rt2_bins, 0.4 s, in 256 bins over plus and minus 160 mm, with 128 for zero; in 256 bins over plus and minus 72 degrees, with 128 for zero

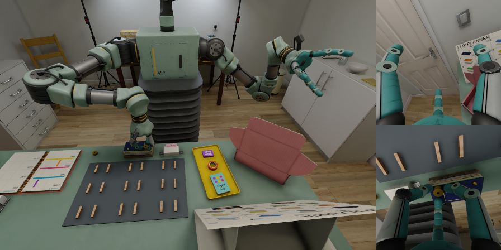R 365 -133 63, 0 0 -100, -71 -70 0, 29, tips 0 -22 147, 19 11 146, -20 11 146. L 438 488 394, 98 17 -7, 17 -98 7, 142, tips 0 82 147, 71 -41 147, -71 -41 147. Base. Camera 914 -15 627, -76 10 -64, 12 99 1

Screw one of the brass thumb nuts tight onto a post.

0 128 128 127 128 127 216 203 128 128 128 128 128 128 128 128 128 128 128 128 128 128 128 0 128 128 128 128 128 128 128 128 128 128 128 128
